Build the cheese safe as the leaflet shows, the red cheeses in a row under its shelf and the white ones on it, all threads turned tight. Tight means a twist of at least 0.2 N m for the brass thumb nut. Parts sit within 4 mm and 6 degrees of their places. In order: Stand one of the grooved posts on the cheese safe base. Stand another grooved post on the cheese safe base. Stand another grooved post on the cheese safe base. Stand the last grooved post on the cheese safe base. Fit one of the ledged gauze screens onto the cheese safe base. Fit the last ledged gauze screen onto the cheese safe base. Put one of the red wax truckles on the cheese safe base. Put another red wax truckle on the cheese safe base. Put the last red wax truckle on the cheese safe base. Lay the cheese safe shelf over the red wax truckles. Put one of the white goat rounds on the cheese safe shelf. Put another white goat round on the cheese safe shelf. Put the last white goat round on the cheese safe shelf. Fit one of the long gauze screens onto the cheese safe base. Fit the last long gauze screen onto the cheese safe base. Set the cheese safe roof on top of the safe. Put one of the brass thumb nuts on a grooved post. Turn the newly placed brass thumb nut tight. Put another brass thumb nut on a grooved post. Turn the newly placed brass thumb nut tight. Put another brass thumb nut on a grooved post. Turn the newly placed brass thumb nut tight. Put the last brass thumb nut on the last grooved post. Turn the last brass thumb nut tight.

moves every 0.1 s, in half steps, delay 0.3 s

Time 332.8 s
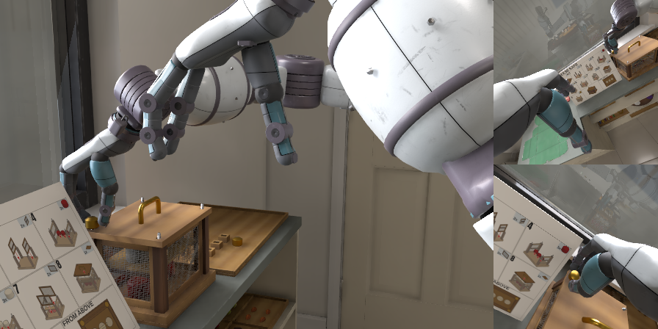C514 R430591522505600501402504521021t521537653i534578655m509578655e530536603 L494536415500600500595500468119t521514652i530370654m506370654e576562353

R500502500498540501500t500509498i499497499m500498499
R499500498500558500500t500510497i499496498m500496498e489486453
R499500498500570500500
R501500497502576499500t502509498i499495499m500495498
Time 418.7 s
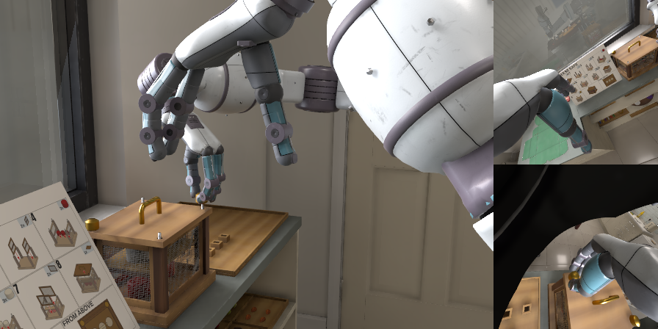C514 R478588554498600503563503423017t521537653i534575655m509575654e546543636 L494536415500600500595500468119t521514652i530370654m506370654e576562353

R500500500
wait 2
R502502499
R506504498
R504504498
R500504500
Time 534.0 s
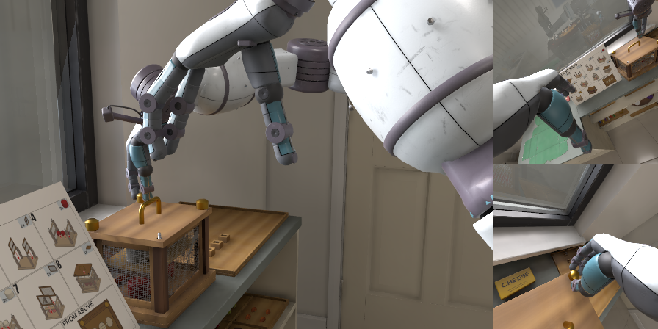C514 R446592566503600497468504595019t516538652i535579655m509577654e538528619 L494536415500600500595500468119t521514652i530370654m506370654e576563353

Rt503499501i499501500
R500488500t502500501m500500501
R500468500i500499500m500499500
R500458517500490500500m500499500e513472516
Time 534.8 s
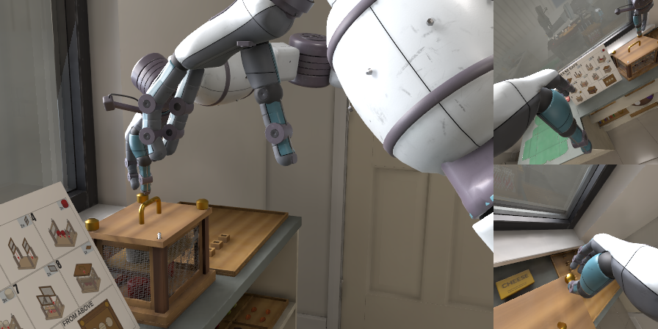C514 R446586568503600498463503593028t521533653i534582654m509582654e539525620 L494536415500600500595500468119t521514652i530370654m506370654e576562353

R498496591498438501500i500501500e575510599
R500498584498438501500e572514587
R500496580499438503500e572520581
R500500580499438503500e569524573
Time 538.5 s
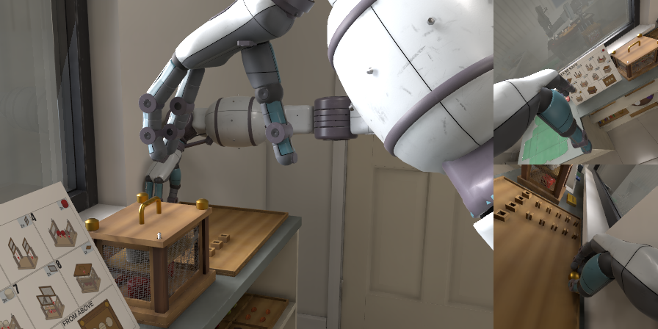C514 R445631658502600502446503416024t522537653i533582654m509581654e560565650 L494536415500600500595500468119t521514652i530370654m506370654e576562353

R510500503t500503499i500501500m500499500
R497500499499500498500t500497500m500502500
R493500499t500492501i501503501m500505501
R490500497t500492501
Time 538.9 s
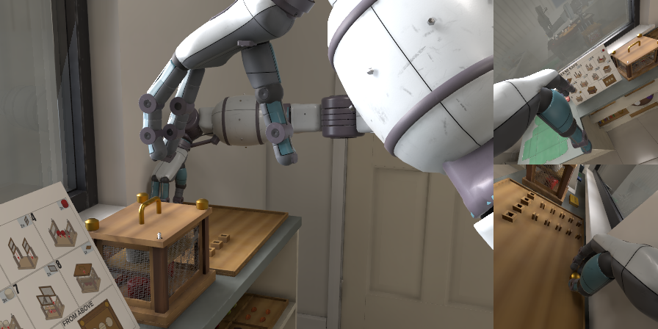C514 R449630659502600503445504416020t522540653i533581654m509579654e566564656 L494536415500600500595500468119t521514652i530370654m506370654e576562353

Ri500503500
hold
Rm500501500
hold
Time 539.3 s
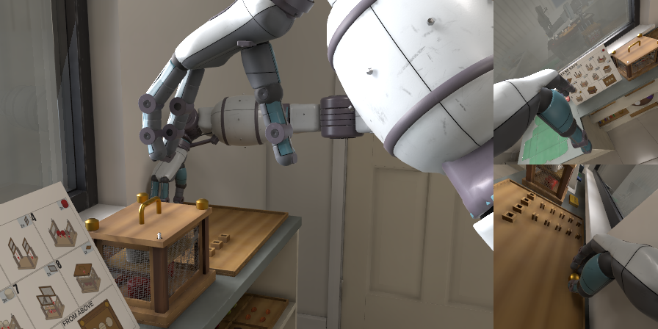C514 R448631659503600502446504416028t522534653i534583655m509583654e564564654 L494536415500600500595500468119t521514652i530370654m506370654e576562353

hold
hold
R494500502t500502500i500499500m500498500
R488500503t500504500
Rt501511498i500496499m500495498
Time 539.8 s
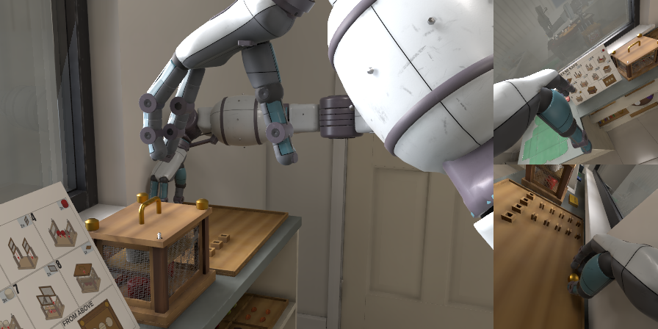C514 R448630659503600502446504416032t521532653i533584654m509584655e564564654 L494536415500600500595500468119t521514652i530370654m506370654e576562353

Rt500503500i500498500m500498500
R501500502t500502499i500499500m500499500
Rt500502499i500499500m500499500
Rt500505499i500498500m500497499
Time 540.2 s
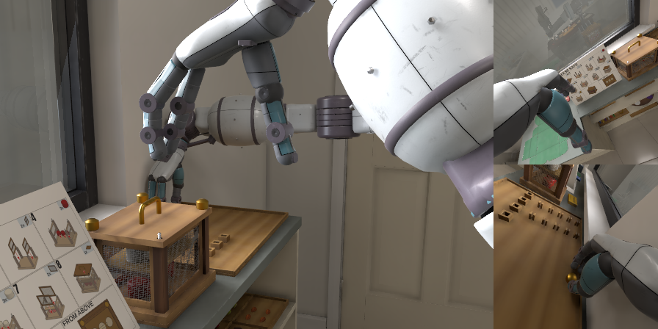C514 R447630659503600502446504416027t522535653i533583654m509582654e561564652 L494536415500600500595500468119t521514652i530370654m506370654e576562353

Rt500505499i500497499
R507500501t499497502i500499501m500500501
R514500503t500498501i500501500m500501501
R519500503t500501500i500499500m500499500
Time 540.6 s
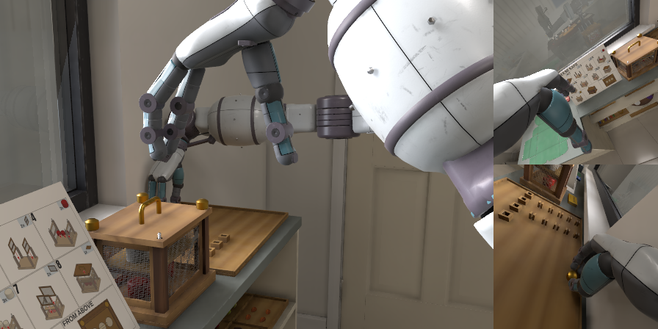C514 R447630659503600502446504416018t522541652i533580654m509579653e561564652 L494536415500600500595500468119t521514652i530370654m506370654e576562353

R517500504t500496500i500501500m500502500
Rt500495500m500503500
R497500499
R492502497t500495500i500504500m500504500
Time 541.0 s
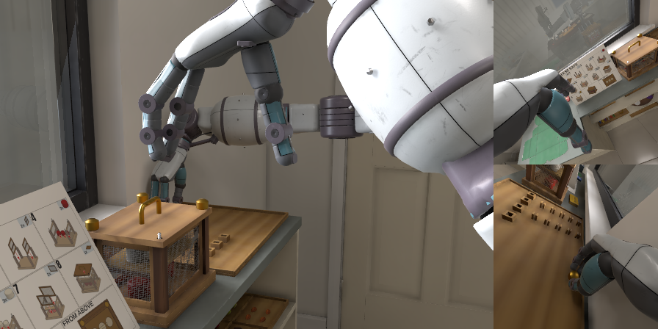C514 R450630660503600503446504416019t522540653i533580654m509579654e566564656 L494536415500600500595500468119t521514652i530370654m506370654e576562353

R492500497
R496500500
hold
hold
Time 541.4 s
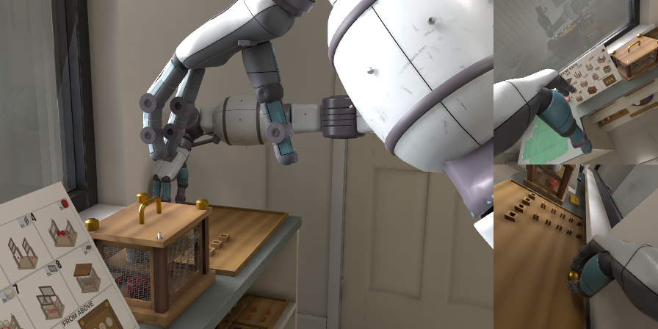C514 R449631660503600502446504416027t521534653i533582655m509583654e565564655 L494536415500600500595500468119t521514652i530370654m506370654e576562353

hold
hold
R504508498
R506514500t500501500i500499500m500499500
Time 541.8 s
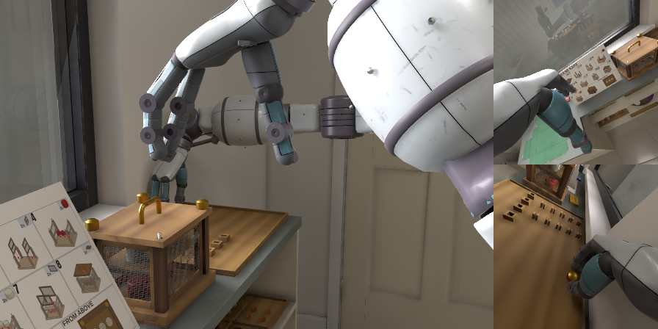C514 R449631660503600502446504416032t521532653i533584654m509585654e564564655 L494536415500600500595500468119t521514652i530370654m506370654e576562353

R504512500t500505500i500496500m500495500
hold
Ri500495500m500495500
Rt500503500i500495500m500495500
Ri500495500m500495500
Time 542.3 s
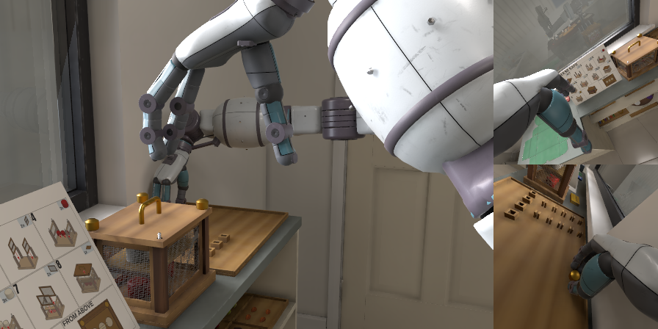C514 R450633660503600502446504416027t521535653i533582655m509582654e565565655 L494536415500600500595500468119t521514652i530370654m506370654e576562353

Rt500498500i500495500m500495500
Rt500501500i500499500m500500499
Rt501505499i500499499m500499499
Rt501511498i499499499m500499499
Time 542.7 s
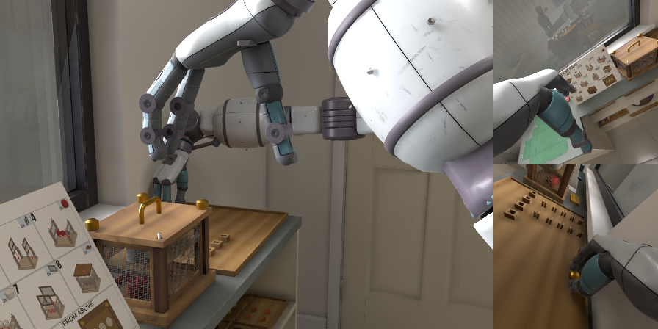C514 R450632659503600502446504416020t521537653i534578655m509577655e565565655 L494536415500600500595500468119t521514652i530370654m506370654e576562353

Ri499497499m500497499
R500496500i499496499m500496499
R500492500i500495499
R500484500m499495499
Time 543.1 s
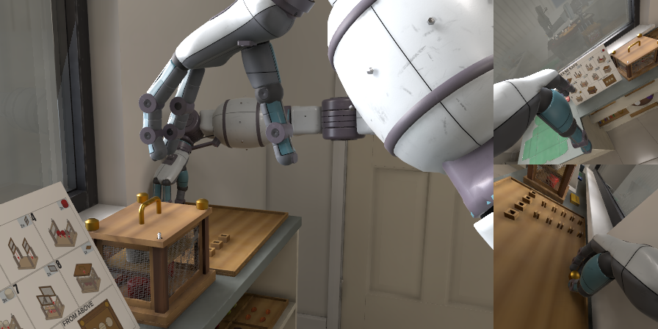C514 R450633660503600502446504416018t522538653i534577654m509577654e565565655 L494536415500600500595500468119t521514652i530370654m506370654e576562353

R500480500
R500484500
hold
R500498500
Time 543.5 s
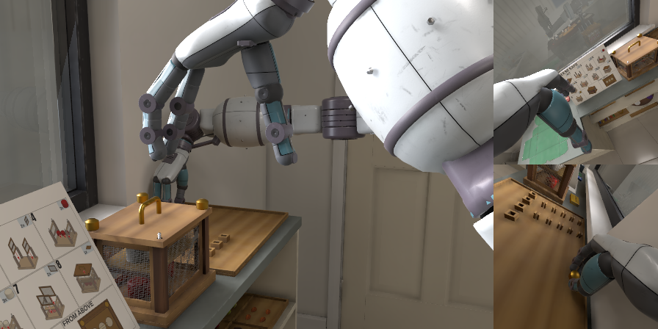C514 R450630660503600502445504416017t522539653i534577655m509576655e566564656 L494536415500600500595500468119t521514652i530370654m506370654e576562353

hold
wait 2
R502470499e506480509
R502438499e507466512
R500404500e508454510
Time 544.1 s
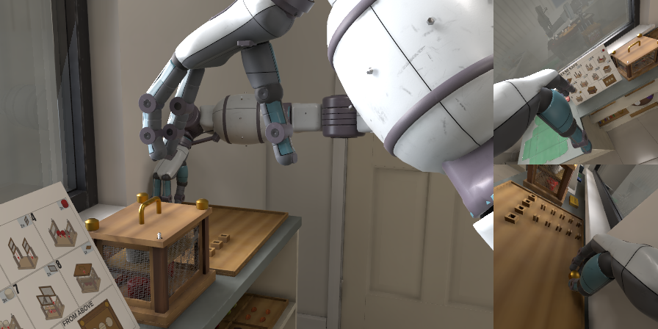C514 R450629660503600502446504416017t522539653i534577655m509576655e566564656 L494536415500600500595500468119t521514652i530370654m506370654e576562353

R501390497e503448507
R501380491e505442507
R501382482e504446505
R504384466e507450506
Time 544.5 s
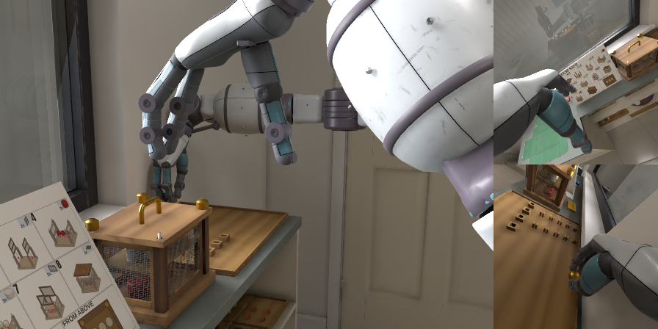C514 R450617660503600503445504416017t522539653i534577655m508576655e567558658 L494536415500600500595500468119t521514652i530370654m506370654e576562353

R505392448e511456506
R506408424500494500500e508462503
R508428404498486501500e497470499
R509454389497478499500e492486490
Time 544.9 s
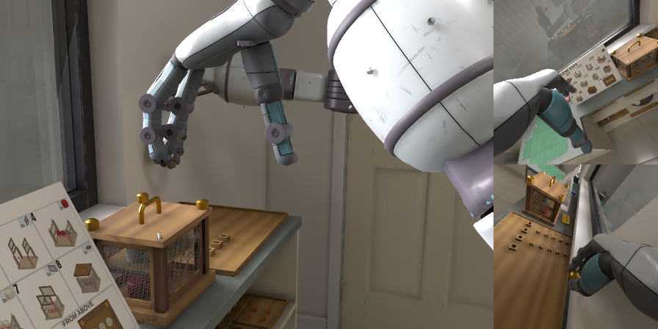C514 R450592656503600503445504416017t522539653i534577655m508576655e568546659 L494536415500600500595500468119t521514652i530370654m506370654e576562353

R508472382499474498500e485490484
R509488378499470498500e478500479
R510498377497468499500e471504475
R510502377497466499500e466502470
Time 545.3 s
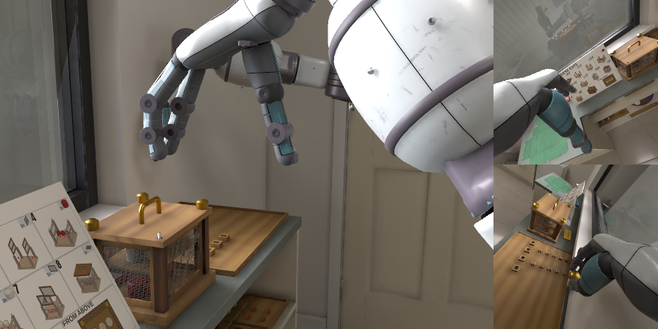C514 R452576637502600503453504412017t522539653i534577655m508576655e568540659 L495536415500600500595500468119t521514652i530370654m506370654e576562353

R511502379500466500500
R510500375500464500500
R510500375497462499500e452502451
R510502377497462499500e450502445
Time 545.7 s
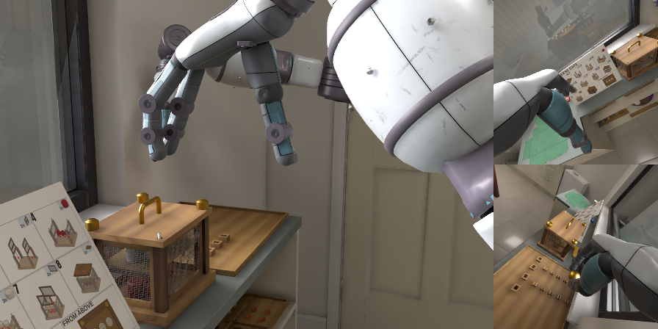C514 R454574610502600503475504403017t522539653i534577655m508576655e563540654 L494536415500600500595500468119t521514652i530370654m506370654e576562353

R509500378500462500500e449502439
R510500377500462500500e447500433
R510500377499462498500e446498427
R510498377500462500500e449496423
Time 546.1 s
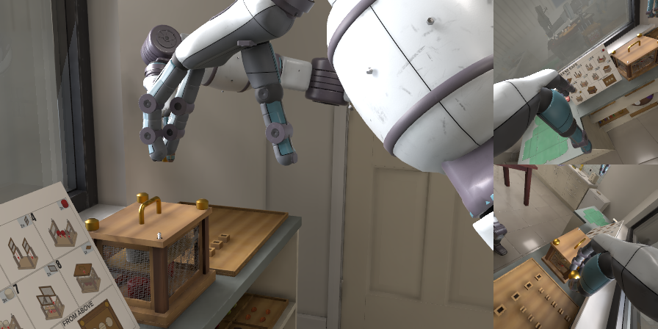C514 R456574584501600503502503400017t522539653i534577655m508576655e553540645 L494536415500600500595500468119t521514652i530370654m506370654e576562353

R510500377500462500500e452498418
R510502377500464500500e455498415
R510504377499466498500e456498408
R511506379500468500500e460500406
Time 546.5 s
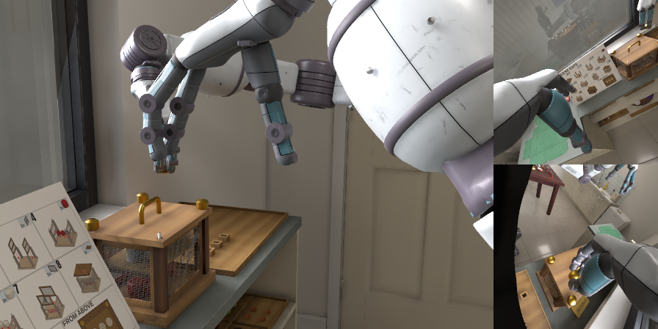C514 R459574554499600503534503406017t522539653i534577655m508576655e539540625 L494536415500600500595500468119t521514652i530370654m506370654e576562353

R510516381500470500500e466506406
R510534388500474500500e470512411
R508546402498476501500e476518419
R504554436498482501500
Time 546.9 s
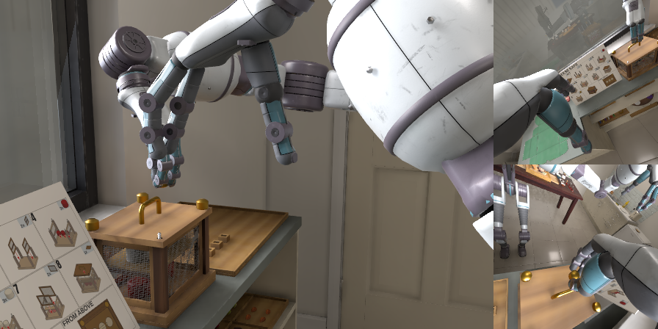C514 R461575531499600503554503416017t522539653i534577655m508576655e532540610 L494536415500600500595500468119t521514652i530370654m506370654e576562353

R502552469500490500500
R501536493t499508498i498495498m501497498
hold
R501500502
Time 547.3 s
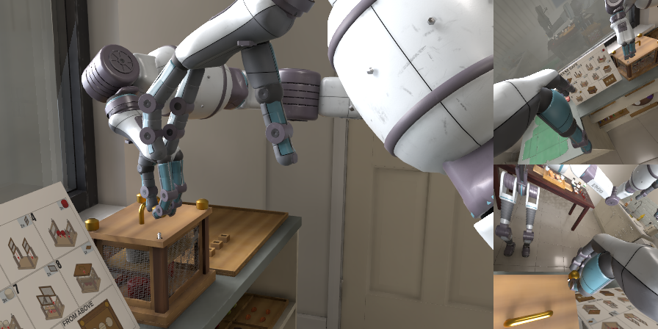C514 R462586510499600502569503428017t522539653i534577655m508576655e527545592 L494536415500600500595500468119t521514652i530370654m506370654e576562353

hold
hold
R499500498
hold
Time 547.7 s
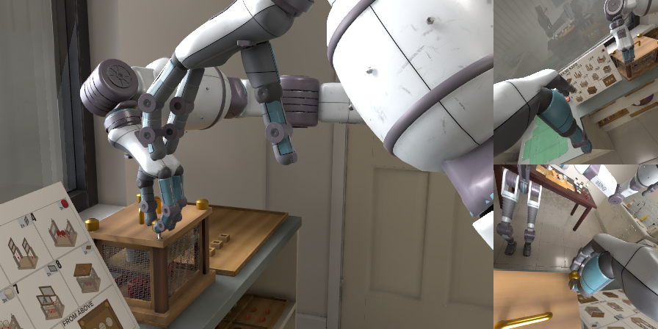C514 R463589510499600502569502428017t520539653i533577654m510576654e527546592 L494536415500600500595500468119t521514652i530370654m506370654e576562353

hold
R501500502
R500500504
R500502504t502508498
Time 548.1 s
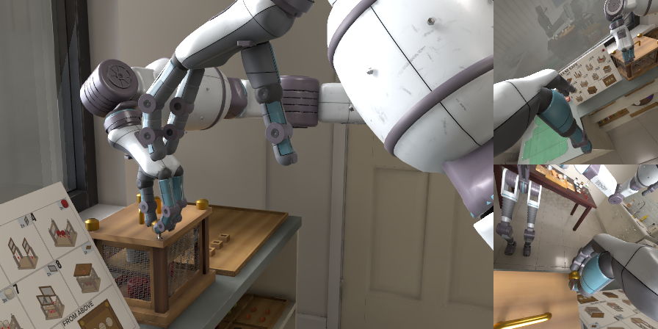C514 R462589509499600502569502428017t520539653i533577654m510576654e527546592 L494536415500600500595500468119t521514652i530370654m506370654e576562353

R501504502
R500506500
R500506500
R500506500
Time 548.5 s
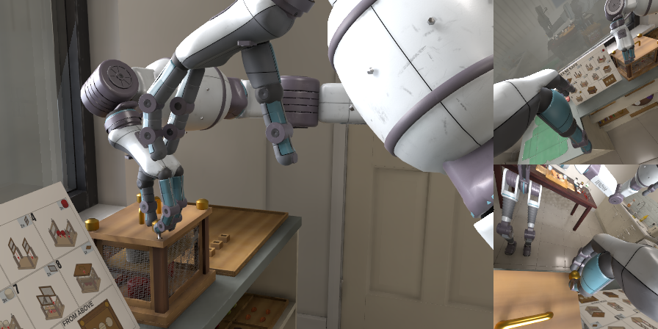C514 R463589510499600502569502428018t521538653i533577654m510576654e527547592 L494536415500600500595500468119t521514652i530370654m506370654e576562353

R500508500500502500500
R500508500500516500500
R500506500501532502500e510500541
R501502502501554502500
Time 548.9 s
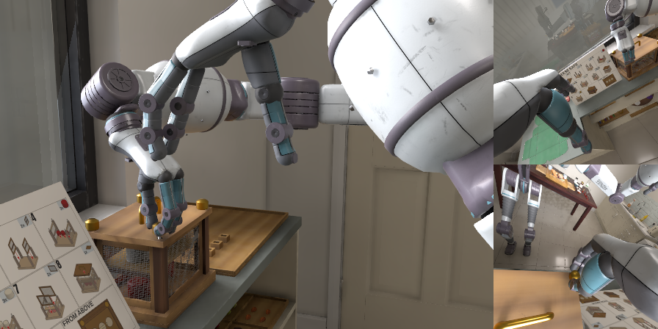C514 R463591510499600502569502428017t521538653i533577654m510576654e527548592 L494536415500600500595500468119t521514652i530370654m506370654e576562353

R501502502500572500500e524500581
R501502502498584501500
R501502502498590501500e535480592
R503500501498590501500
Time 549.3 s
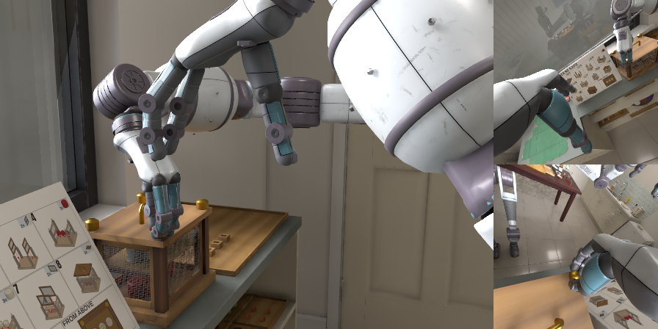C514 R463591510499600504545504411017t521538653i533576654m510576654e529548600 L494536415500600500595500468119t521514652i530370654m506370654e576562353

R503502501498584501500
R502502499496578502500e525448546
R502500499496574502500
R502502499498572501500
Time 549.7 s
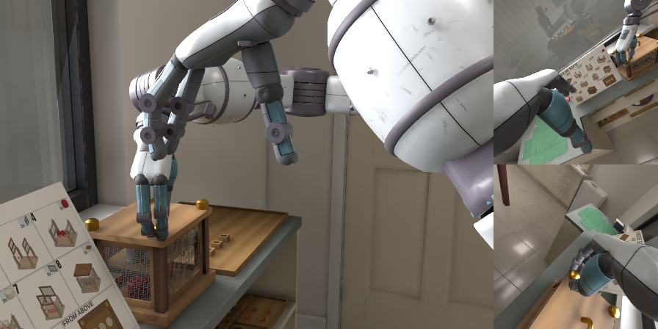C514 R463591510502600505481506402017t521538653i533576654m510576654e535543617 L494536415500600500595500468119t521514652i530370654m506370654e576562353

R502502499501572502500
R502502499501572502500e502486499
R501502497501572502500e491538493
R499502498500578500500e481536475
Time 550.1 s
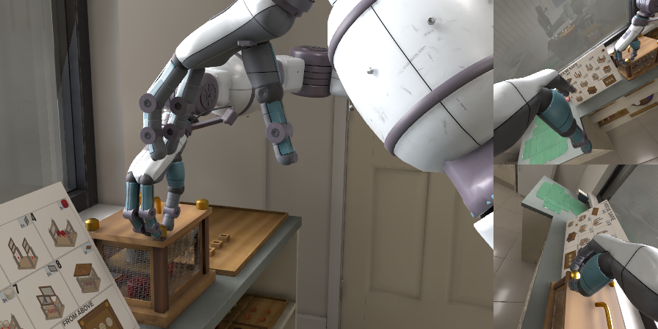C514 R463591510504600503428505431018t521538653i533576654m510576654e540528623 L494536415500600500595500468119t521514652i530370654m506370654e576562353

R499502498500584500500
R501502497503592501500
R501500497504598500500e471472423
R500502496504600500500e470472411
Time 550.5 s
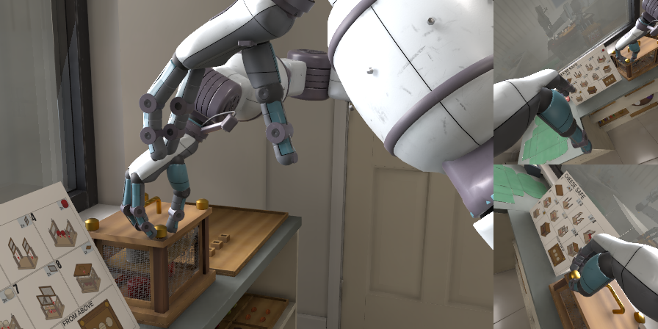C514 R463591510505600501404505474017t521538653i533576654m510576654e538533621 L494536416500600500595500468119t521514652i530370654m506370654e576563353

R498502496503600501500
R499502498503600501500e470494400
R499502498504600498500t502509497i500496499m499496499e476484398
R499500498504600498500e480484398
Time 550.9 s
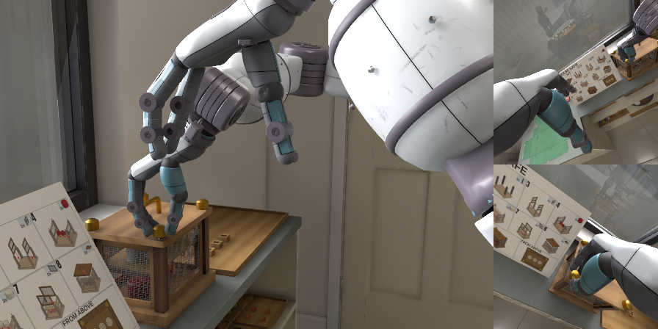C514 R463591509504600497414505551018t521538653i533576654m510576654e531529603 L494535415500600500595500468119t521514652i530370654m506370654e577562353

R499500498504600498500e485496405
R499500498504592498500e491490413
R499500498504580498500e497468424
R500500500502562499500e501466439 Le496504502
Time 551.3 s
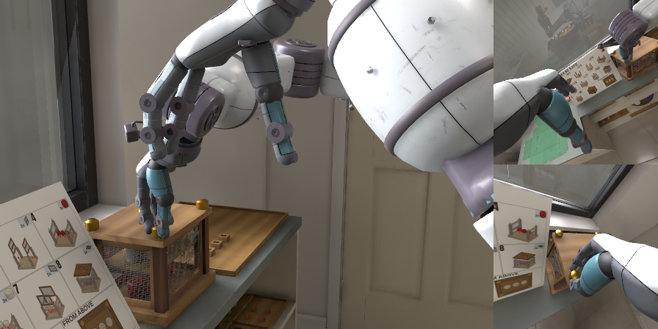C514 R463591509502600496471505596017t521539652i534577654m509576654e527528583 L494536415500600500595500468119t521514652i530370654m506370654e576562353

R500496500502544499500e502474458 Le498498501
R500498500502526499500
Re501494487
hold
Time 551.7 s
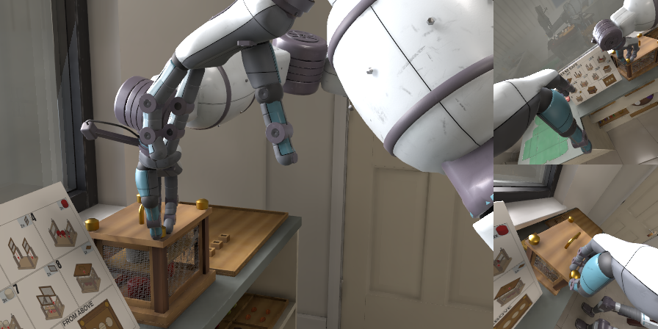C514 R463591509501600497515503599017t521539652i534577654m509576654e527523573 L494536415500600500595500468119t521514652i530370654m506370654e576562353

hold
Rt502508499
Rt501504499i499498499m500498499
R500496500500496500500t499500500i500501500m500501500
